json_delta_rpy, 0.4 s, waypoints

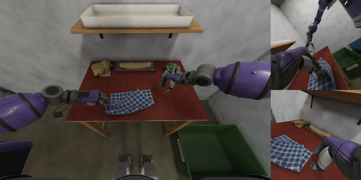R 425 -168 128, -12 31 -94, 94 34 -1, 30, tips 15 24 124, 21 69 125, 4 69 125, -13 69 121. L 323 164 117, 8 -47 -88, -14 87 -48, 0, tips 14 -49 123, 26 -47 124, 4 -51 127, -13 -47 122. Base. Head 0 54. Camera 98 0 567, 58 0 -81, 0 -100 0

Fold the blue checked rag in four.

{"right": {"position": {"x": 31.9, "y": 57.9, "z": -29.4}, "rotation": {"roll": -10.6, "pitch": -0.4, "yaw": 8.7}, "grip": 0.32, "thumb": {"thumb_x": 0.1, "thumb_y": -0.4, "thumb_z": 0.0}, "index": {"index_x": 0.0, "index_y": 0.2, "index_z": 0.0}, "middle": {"middle_x": 0.0, "middle_y": 0.2, "middle_z": 0.0}, "ring": {"ring_x": 0.0, "ring_y": 0.2, "ring_z": 0.0}}, "left": {"position": {"x": 8.2, "y": -1.3, "z": 0.1}, "rotation": {"roll": 0.0, "pitch": 0.1, "yaw": 0.0}, "thumb": {"thumb_x": 3.5, "thumb_y": -18.7, "thumb_z": -8.4}, "index": {"index_x": -6.0, "index_y": 10.7, "index_z": -4.5}, "middle": {"middle_x": 1.1, "middle_y": 10.6, "middle_z": -5.7}, "ring": {"ring_x": 0.0, "ring_y": -0.6, "ring_z": -0.1}}, "base": {"forward": 0.0, "left": 0.1, "turn_left": 0.0}, "head": {"pan": -0.1, "tilt": -0.1}}
